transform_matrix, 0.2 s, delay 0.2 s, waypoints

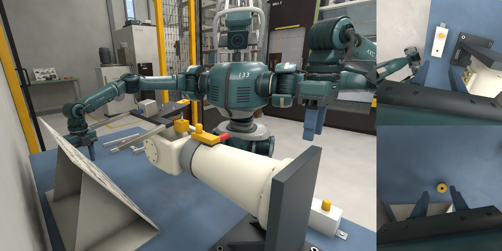R 564 -447 44, 1 1 -100, -99 12 0, 48. L 446 317 243, 0 -1 -100, 95 -31 0, 44. Base. Camera 969 290 417, -81 -49 -32, -50 86 -4
right matrix: -0.116 -0.993 0.005 0.564 -0.993 0.116 0.005 -0.447 -0.006 -0.004 -1.000 0.044; gripper: 0.048
left matrix: 0.311 0.950 0.002 0.446 0.950 -0.311 -0.006 0.317 -0.005 0.004 -1.000 0.243; gripper: 0.044
base: 0.000 0.000 0.000

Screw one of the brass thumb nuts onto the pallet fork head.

right matrix: -0.116 -0.993 0.002 0.561 -0.993 0.116 0.009 -0.447 -0.009 -0.001 -1.000 0.040
left matrix: 0.311 0.950 0.002 0.446 0.950 -0.311 -0.006 0.316 -0.005 0.004 -1.000 0.243
